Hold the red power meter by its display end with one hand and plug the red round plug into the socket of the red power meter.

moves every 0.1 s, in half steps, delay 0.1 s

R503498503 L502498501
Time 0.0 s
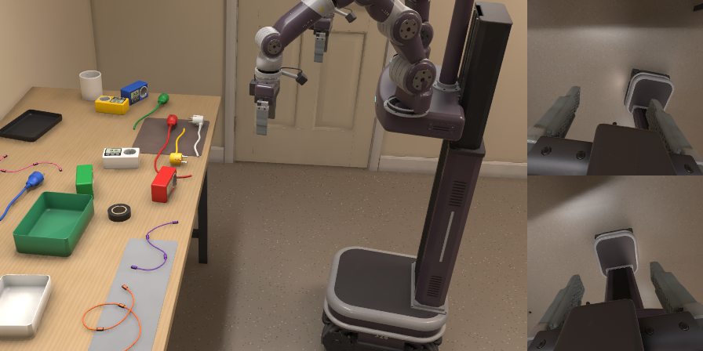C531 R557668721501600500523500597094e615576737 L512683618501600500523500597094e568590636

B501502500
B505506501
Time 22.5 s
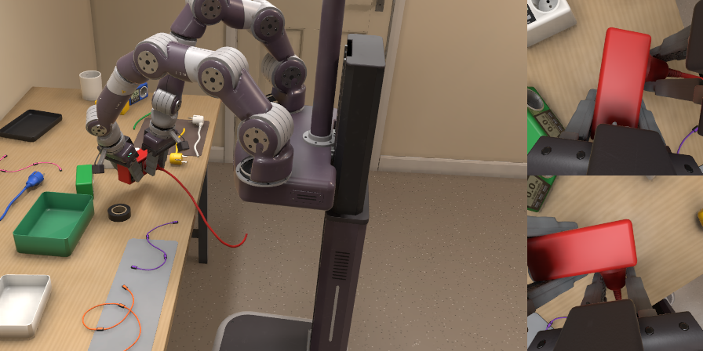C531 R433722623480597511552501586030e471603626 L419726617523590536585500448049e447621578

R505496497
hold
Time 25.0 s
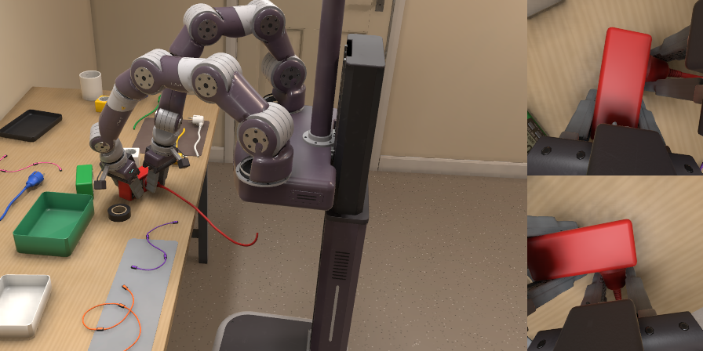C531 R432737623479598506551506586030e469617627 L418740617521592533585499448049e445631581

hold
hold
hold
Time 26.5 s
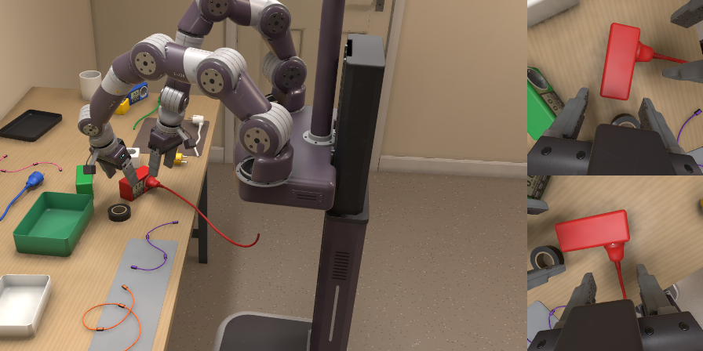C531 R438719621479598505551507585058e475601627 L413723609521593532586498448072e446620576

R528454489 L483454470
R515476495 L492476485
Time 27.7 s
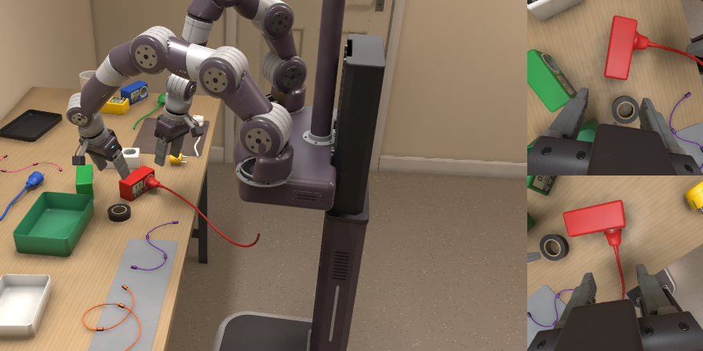C531 R443711619479598505552506585058e482592627 L410715604521593531586498448072e447615571

hold
hold
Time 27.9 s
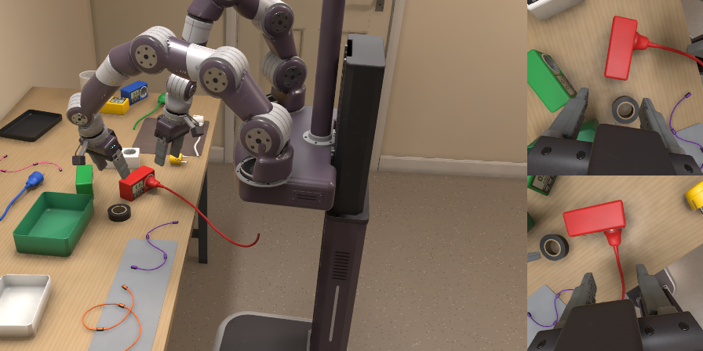C531 R443711619479598505552506585058e482592627 L410715605521593531586498448072e447615571

hold
hold
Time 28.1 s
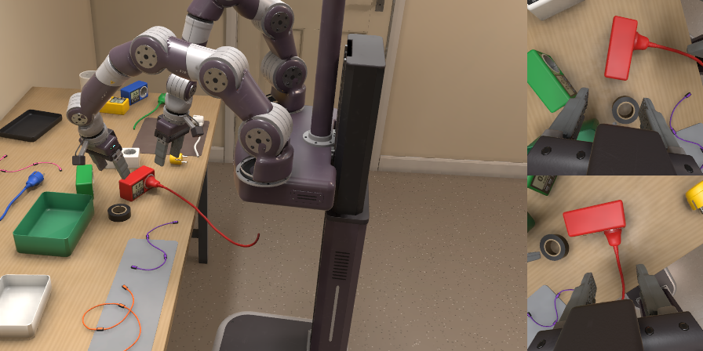C531 R443711619479598505552506585058e482592627 L410715605521593531586498448072e447615571

done
